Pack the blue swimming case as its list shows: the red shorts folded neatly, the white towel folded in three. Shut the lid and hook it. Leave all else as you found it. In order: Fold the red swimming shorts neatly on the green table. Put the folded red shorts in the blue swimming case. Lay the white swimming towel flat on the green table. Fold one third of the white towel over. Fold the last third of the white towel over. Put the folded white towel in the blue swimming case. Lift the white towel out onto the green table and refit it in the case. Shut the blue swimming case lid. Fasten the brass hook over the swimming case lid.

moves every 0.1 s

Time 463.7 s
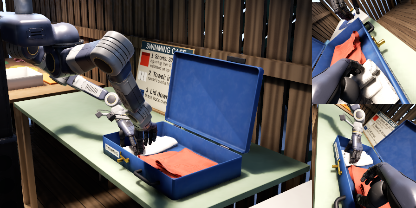C516 R486644601502598517512483598032t514524624i521570625m504571625r487571622l472572609e470543515 L469673658504600495435507575090t514507624i521402626m504402626r488402622l473404606e387599717

L497500503500500500500t501508498i500497500m500496500r500496500l499495497
L497500502i500498500
Li500497500m500497500r500496500l499494497
L498499501t500497501
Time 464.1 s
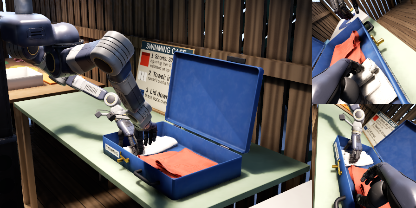C516 R486644601502598517512483598032t514524624i521570625m504571625r487571622l472572609e470543515 L468674659504600495435507575096t515514622i521398625m504398626r487397622l472402605e386599717

L497499502t500498501i500497499m500497500r500497500l500494497
L497499502501500500500t500498501l500496498
L497500502i500496499m500497500r500498500l500497498
Le502497502
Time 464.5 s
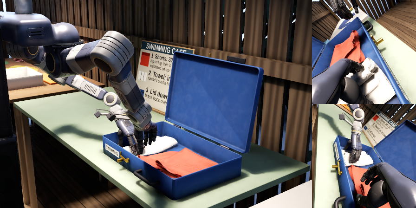C516 R486644601502598517512483598032t514524624i521570625m504571625r487571622l472572609e470543515 L468674660504600496435506575096t515512623i521395625m504395626r487394622l472396603e386599718

L497499502
L498499501
hold
hold
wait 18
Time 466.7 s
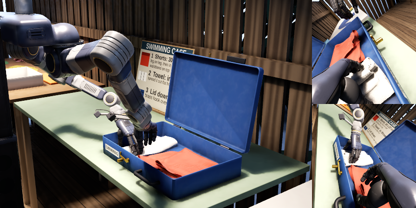C516 R486644601502598517512483598032t514524624i521570625m504571625r487571622l472572609e470543515 L467674661504600496435506575096t515512623i521394624m504394626r487393622l473399604e386598718

L499496499504500504500t500499500i500501500m500501499r500501500l499498499
L500493497509500508500t500496501i500504501m500504499r500504500l499500500
L501493497509500508500t500493502i500506502m500501500r500508500l500503502
L501495498508500506500t500494501i500506501m500504500r500503500
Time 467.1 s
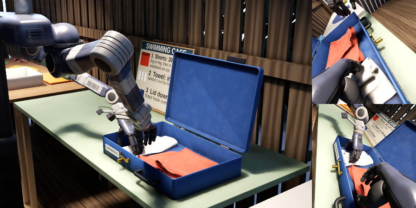C516 R486644601502598517512483598032t514524624i521570625m504571625r487571622l472572609e470543515 L467672660495600505435493575096t516508624i521397625m504396625r487398622l472400605e394592719

L500496499506500505500t500495501i500504501m500502501r500506500l500503501
L499497500505501504500t500490502i500505501m500504501l500502501
L498498501504501503500t499497500i500504500m500505500
L498498501503501502500i500503499m500509499r500504500l500504502
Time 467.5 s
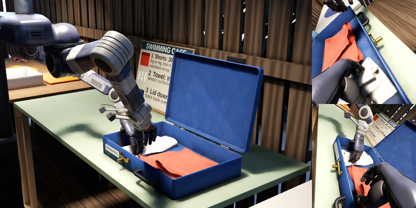C516 R486644601502598517512483598032t514524624i521570625m504571625r487571622l472572609e470543515 L468670660489598513436482575083t515499626i521404626m504400626r487403622l472403606e400588718

L499499501502501502500m500504499r500504500l500503501
L499500500502502502500t500496499i500503500m500505500r500504500l500504502
Lt500498499i500506500m500506500r500504500l500503501
L498500501501501501500t500498499r500504500
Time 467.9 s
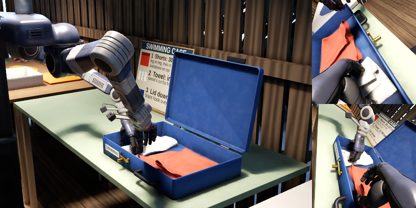C516 R486644601502598517512483598032t514524624i521570625m504571625r487571622l472572609e470543515 L467670660486598516438479576076t515498625i521407625m504407625r488408622l473408608e402587717

Lt500497500i500504500m500505500
Lt500491500i500503500r500505500l500504501
Lt500497500i500501500r500501500l500501500
Lt500493500i500504500m500502500r500506500l500505501
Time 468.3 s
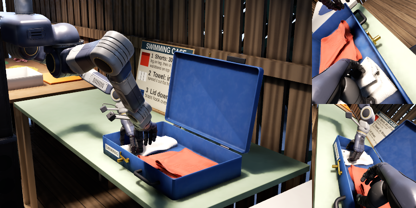C516 R486644601502598517512483598032t514524624i521570625m504571625r487571622l472572609e470543515 L467670661486597517439478576067t515493624i521411625m504411625r488412622l472411609e402587717

Lt500503500i501500500m500501500r500499500l501500500
hold
Li500499500m500499500
hold
R500499502t501496500i500504500m500504500r500504500l500504500 L499499500t500495500i500505500m500504500r500504500l499503500
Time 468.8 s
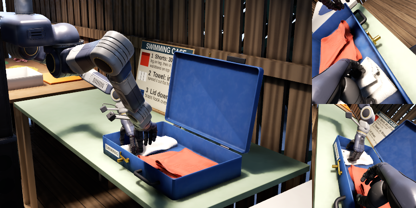C516 R486644601502598517512483598032t514524624i521570625m504571625r487571622l472572609e470543515 L467670661486597517439478576068t515495624i521412625m504412625r488412622l473411609e402587717

R505499508500498500500t501493500i500506500m500506500r500507500l500507500 L499496500t500488500i500512500m500512500r500512500l499511500e503495500
R512499516500495500500i500506500r500506500 L499493500t500488500i500512500m500512500
R517498523500494500500t500496500 L499491500t500497500i500502500m500501500r500505500l500504500
R519498527500493500500 L500490500500501500500t501488498i500506499m500502499r500504500l500503500
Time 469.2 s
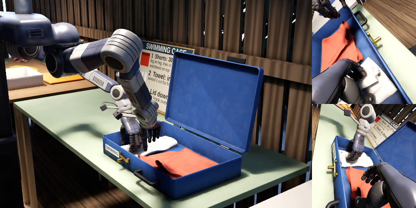C516 R490644606501598517507483598043t515518624i521576625m504576625r487577622l472579609e477542522 L467668661486597517439478576047t515484624i521423625m504422625r488422622l472422609e403585717

R519498530500492500500 L500489499t500501500i500501500m499500500l500502500
R519498533500492500500 L499488498t501490499i500508500m500505500r500505500l500505500
R518498536500492499500 L500487497t500502501i500500501m500502501r500501500l500499500
R517499537500491499500 L501487497t500494500i500503500m500501500r500499500l500499500
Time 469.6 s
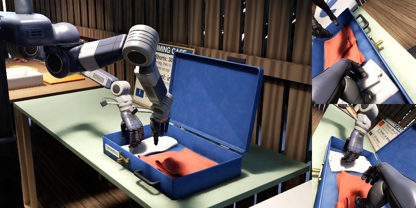C516 R500643622499598517493483598045t515517624i521577625m504577625r487577622l472579609e489541538 L468663660486597517439477576037t516478624i521427625m504424625r488426622l472425609e403583718

R516499539500491500500 L501487497500501500500t499503500i500498500m500501500l500498500
R514500540500491500500 L501487497
R511500541500491500500 L501487496t500504500
R509501541501491500500e512515536 L502487495m500501500e506491499
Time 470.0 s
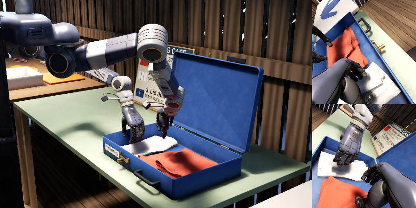C516 R506643640496599517480483596045t515517624i521577625m504577625r487577622l472579609e497542557 L469657658486597518440477577040t515480624i521426625m504425625r488425622l472423609e405580718

R507502541501491499500e510524531 L504488494500501499500
R505503541501491499500e507525529 L504489493
R503504540501492500500e505525532 L505489492
R502505538500493500500e503523535 L505489492499500500500
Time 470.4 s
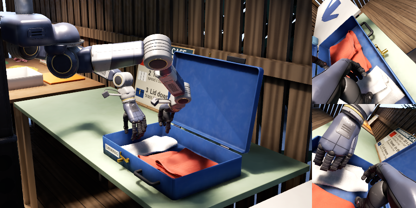C516 R509645659493598517466482592045t515517624i521577625m504577625r487577622l472579609e500552571 L472653655487598518441478577041t515481624i521426625m504425625r488425622l472423609e408577717

R500505536501493500500e500518536 L505490493
R498505534501494500500e498519533 L505492493e504500497
R498505529501495499500e497521527 L504493493500501499500e506498495
R497504523501496499500e496518523 L503494494e506495496
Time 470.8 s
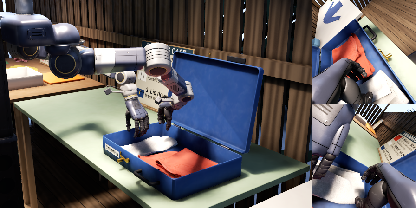C516 R509648674492598517458481589045t515517624i521577625m504577625r487577622l472579609e499561585 L474649652487598517441479578041t515481624i521426625m504425625r488425622l472423609e410576715

R498502513 L502496496e503498498
R498500504500499500500 Le501502499
hold
L498500500
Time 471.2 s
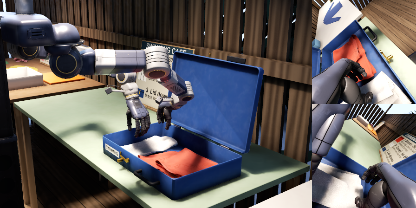C516 R508648677491598517456481587045t515517624i521577625m504577625r487577622l472579609e498563588 L475648652488598517441479578041t515481624i521426625m504425625r488425622l472423609e411576715

hold
R499499499
R499501499 L499502500
R499508499e499511502 L499508500e500509500
R499517500e499520502 L499517499e500518500
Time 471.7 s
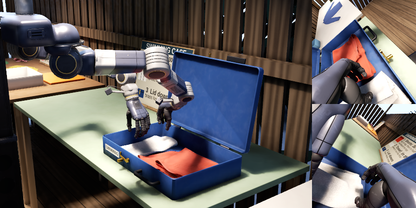C516 R508650677491598517456481588045t515517624i521577625m504577625r487577622l472579609e498564588 L475650652488598517441479578041t515481624i521426625m504425625r488425622l472423609e411577715

R499522500e499525502 L499523500e500523500
R499523500e499525502 L499524500e500524499
R498522500e499523502 L499522500e500523499
R498517500e500519501 L499516500e500519500
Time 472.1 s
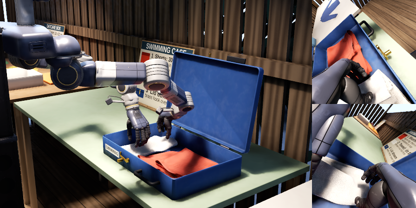C516 R508661677491598517456481588045t515517624i521577625m504577625r487577622l472579609e498575589 L475661652487598517441479578041t515481624i521426625m504425625r488425622l472423609e411587714

R498508499e500512501 L499508500e500511501
hold
L498499499
hold
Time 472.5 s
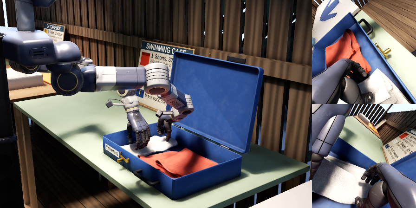C516 R508663677491598517456481588045t515517624i521577625m504577625r487577622l472579609e498577588 L475663652488598517441479578041t515481624i521426625m504425625r488425622l472423609e411590715

R499500500
Lt500502500i500498500m500498500r500499500l500498500
L499500503498499499500
L497499506497499498500
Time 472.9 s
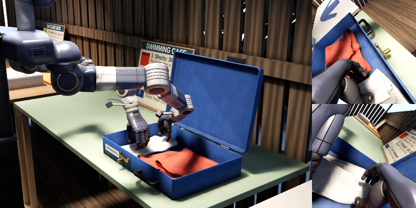C516 R508663677491598517456481588045t515517624i521577625m504577625r487577622l472579609e498577588 L475663652488598516441480578043t515482624i521424625m504424625r488424622l472421609e410590715

L496499509496499497500
L496500511495498496500
L495501512495498496500
L496501511495498496500
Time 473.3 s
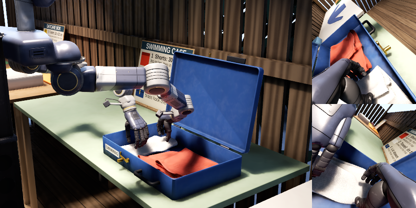C516 R508663677491598517456481588045t515517624i521577625m504577625r487577622l472579609e498577588 L474663656493599509438489578044t515483624i521424625m504423625r488424622l472421609e403594720

L497502510495498496500
L497503509494499496500
L497505507494499496500
L498508506495498496500
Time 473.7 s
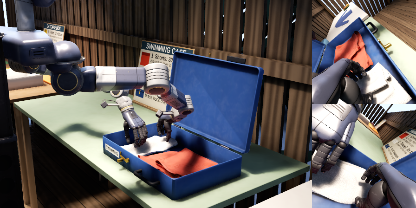C516 R508663677491598517456481588045t515517624i521577625m504577625r487577622l472579609e498577588 L473665660499600500436499577044t515483624i521424625m504423625r488424622l472421609e394599722

L498512504496499496500e488513500
L498516503496499497500e490514498
L499518502497499497500
L499517501498500497500
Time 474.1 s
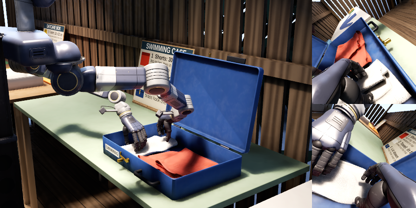C516 R508663677491598517456481588045t515517624i521577625m504577625r487577622l472579609e498577588 L473671662504600494435507575044t515483624i521424625m504423625r488424622l472421609e389606721

L499511501
L499504501499500500500
L499504500
L499504500500500500500t499500501
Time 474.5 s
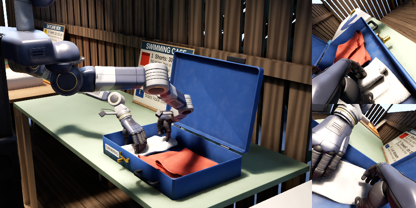C516 R508663677491598517456481588045t515517624i521577625m504577625r487577622l472579609e498577588 L473673662506600493435509575044t516483624i521424625m504423625r488424622l472421609e388608721

hold
Lt499502501i500498500m500498500r500497500l500498500
Lt499504500i500497500m500497500r500496500l500497500
L498504501i500499500m500498500r500498500l500499500
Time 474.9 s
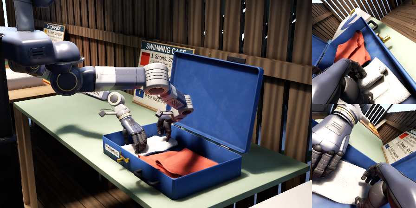C516 R508663677491598517456481588045t515517624i521577625m504577625r487577622l472579609e498577588 L473673662506600493435509575046t516482624i521422625m504422625r488421622l472419609e388608721

L498504501500500500500t498508500i500497500m500497500r500497500l500497500
L497504502t498507501i500499500m500499500r500499500l500499500
Lt498512500i500495500m500496500r500496500l500496500
L496504503500500501500t498511501i500499500m500500501r500499500l501500500
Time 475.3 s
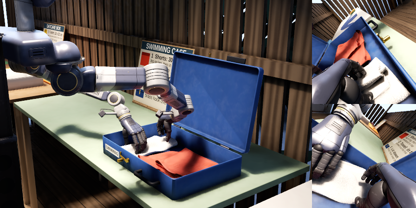C516 R508663677491598517456481588045t515517624i521577625m504577625r487577622l472579609e498577588 L473673662506600493435509575048t515482624i521419625m504419625r487418622l472416609e387608721

L496504503501500501500t498517500i500495500m500496500r500495500l500496500
L496504504t498515500i500501500m501500500r500500499l501500500
Lt499521500i500497500m500496500r500497500l500497500
L496503504t499521499r500498500l500498500
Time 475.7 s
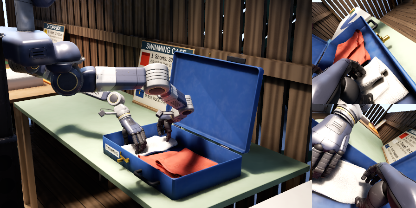C516 R508663677491598517456481588045t515517624i521577625m504577625r487577622l472579609e498577588 L472673662505600494434508575054t515486625i521417626m504416625r487416622l473414609e387607721

Lt499522499
L496504503t500520498m500499500
Lt501508500i500501500m500501500r500504500l500504500
Lt501496500i500504500m500503500r500506500l500506500
